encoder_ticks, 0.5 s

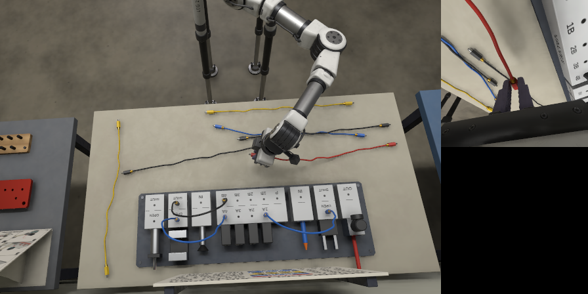R joints -54 85 82 90 79 93 -108, 770 29 105, -9 -27 -96, 95 -33 0, 14. Torso joints 619. Base. Camera 1088 -66 1110, -33 -3 -94, 5 100 -4
1435,3014,2981,3074,2949,3104,818,14,619,0,0,2048

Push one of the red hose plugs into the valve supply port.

1464,3123,3027,3151,3138,3107,1034,0,618,0,0,2048
